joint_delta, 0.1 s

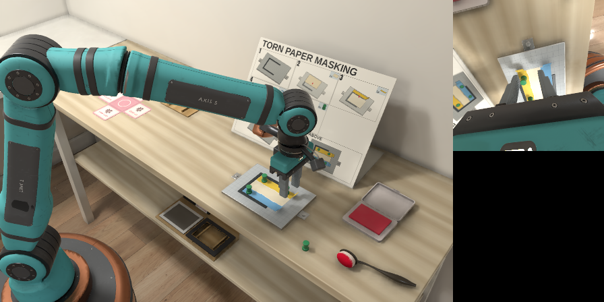R joints 38 14 94 0 72 -136, 631 -449 55, 0 0 -100, -99 -14 0, 38. Camera 37 -980 808, 47 62 -63, 78 -63 -4

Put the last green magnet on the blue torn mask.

R549510482499508452500
